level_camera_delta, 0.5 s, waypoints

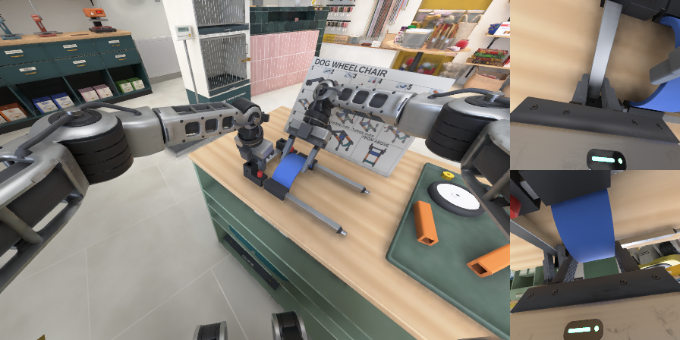R 117 346 396, -40 81 -44, 74 0 -67, 64. L 14 391 436, 18 97 19, 74 0 -67, 23. Base. Head -7 43. Camera 409, 0 69 73, 100 0 0

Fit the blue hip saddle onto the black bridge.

R490500508500500501490 L500500499500500500477 B500500500
